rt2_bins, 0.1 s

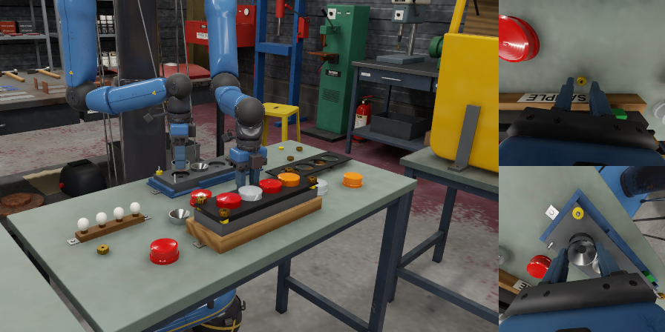R 290 -27 78, 0 0 -100, -91 41 0, 52. L 484 88 37, 0 0 -100, -1 100 0, 32. Base. Camera 1415 -510 525, -79 51 -35, 53 85 3

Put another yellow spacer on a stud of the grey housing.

0 129 128 123 128 128 128 130 128 128 123 128 128 128 169 128 128 128
